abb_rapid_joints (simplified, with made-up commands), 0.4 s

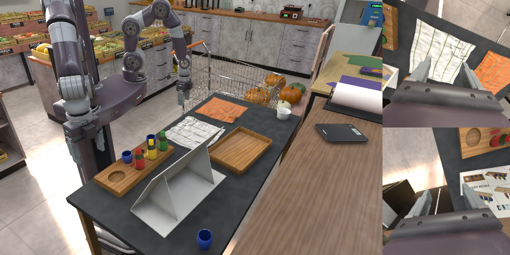R joints 44 11 7 118 0 44 -31, 294 -418 323, 0 0 -100, 23 97 0, 76. L joints 27 2 46 116 0 17 -27, 289 300 188, -1 0 -100, 0 100 0, 71. Torso joints 819. Base. Camera 843 -878 836, -33 78 -54, 91 40 2
T_ROB_R: MoveAbsJ [44.4,10.7,7.1,118.2,0.0,43.6,-31.1], v10, fine, tool0;
T_ROB_R: g_MoveTo 75.8;
T_ROB_L: MoveAbsJ [26.5,2.2,45.9,115.6,0.2,16.9,-26.8], v10, fine, tool0;
T_ROB_L: g_MoveTo 71.1;
Set_torso [819.2];
Set_base [0.0,0.0,0.0];

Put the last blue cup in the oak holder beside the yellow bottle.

T_ROB_R: MoveAbsJ [44.7,10.2,7.2,118.7,0.0,43.5,-31.5], v500, fine, tool0;
T_ROB_L: MoveAbsJ [26.9,1.8,46.0,116.0,0.4,16.7,-27.3], v200, fine, tool0;
Set_base [96.6,11.1,8.2];
